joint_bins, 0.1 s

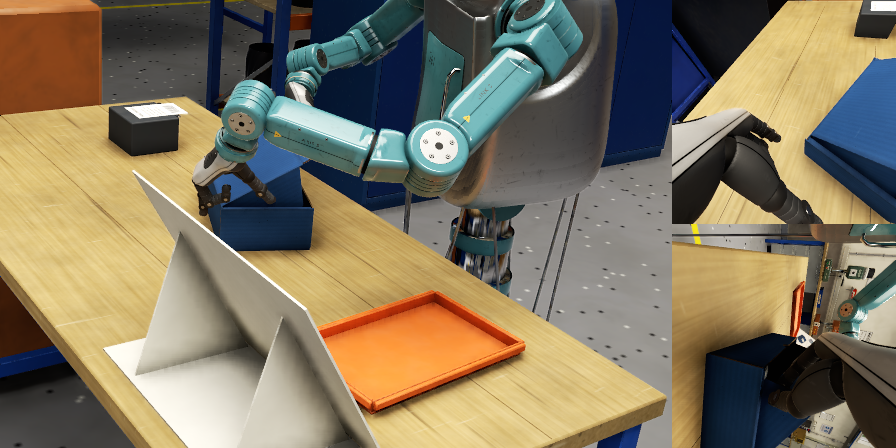R joints 21 51 -42 123 73 -35 -93, 413 -102 102, 72 33 -61, -39 92 4, 0, tips 15 40 124, 16 54 126, 6 45 64. L joints 54 31 -36 75 69 -86 11, 533 195 112, -47 -26 -84, -85 39 35, 72, tips 15 12 123, 15 -106 124, 7 -43 74. Torso joints 325. Base. Camera 794 1722 765, -25 -88 -40, -97 23 9

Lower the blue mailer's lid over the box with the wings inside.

128 128 128 128 128 128 128 1 128 128 128 128 128 128 128 128 128 132 116 126 117 127 123 148 189 128 128 128 128 128 128 128 128 128 128 128 128 128
